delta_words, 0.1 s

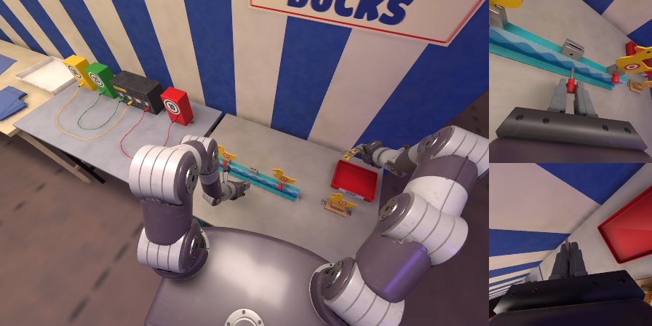R 490 674 511, -2 65 76, 54 65 -53, 7. L 3 835 424, 53 66 53, 85 -35 -41, 19. Base. Camera 935, 0 84 55, 100 0 0

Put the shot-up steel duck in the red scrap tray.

R right 36 down 40 near 3 cw 9 tipleft 4 close 7 L right 0 tipaway 0 close 19 B500500500
